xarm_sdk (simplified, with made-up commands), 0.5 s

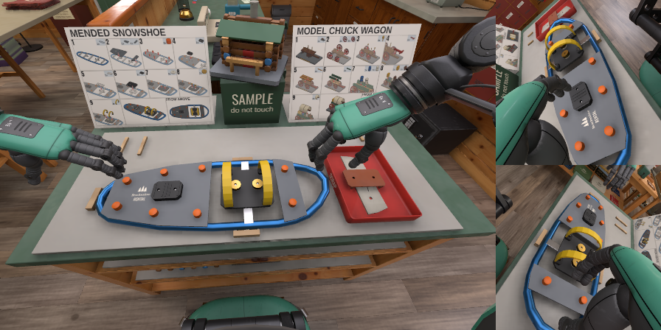R 368 -191 996, 0 0 -100, 7 100 0, 50, tips 15 14 124, 24 79 126, 6 79 126, -10 40 66, -21 39 60. L 377 307 966, -1 0 -100, -7 100 0, 96, tips 15 29 114, 21 -122 114, 4 -123 115, -13 -123 111, -29 -119 90. Base. Head -3 43. Camera 141 -5 1279, 63 -4 -78, -6 -100 1
right.set_servo_cartesian([367.5, -191.5, 996.1, 179.8, -0.2, 176.1])
right.set_gripper_position(445)
right.move_thumb(15.1, 14.1, 124.4)
right.move_index(23.5, 79.4, 125.5)
right.move_middle(6.4, 79.4, 125.5)
right.move_ring(-10.0, 40.3, 65.9)
right.move_little(-21.4, 39.5, 59.6)
left.set_servo_cartesian([377.4, 306.8, 965.7, 179.8, -0.3, -175.8])
left.set_gripper_position(850)
left.move_thumb(14.6, 28.8, 113.8)
left.move_index(20.7, -122.3, 113.7)
left.move_middle(4.3, -122.5, 114.9)
left.move_ring(-12.8, -122.8, 111.0)
left.move_little(-28.7, -118.8, 90.3)
base.move(0.0, 0.0, 0.0)
head.move(-3.5, 43.1)

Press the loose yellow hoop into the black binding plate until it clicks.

finish()
